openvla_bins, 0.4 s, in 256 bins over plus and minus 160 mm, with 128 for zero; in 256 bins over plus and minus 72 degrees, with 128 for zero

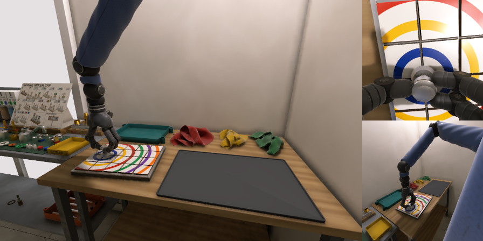R -340 130 747, 1 95 30, 96 8 -28, 20, tips 0 -23 158, 15 20 160, -15 19 159. Base. Camera 390, -1 -96 -29

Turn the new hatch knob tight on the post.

129 128 129 129 199 150 9 128 128 128 128 128 128 128 128 128 128 128 128
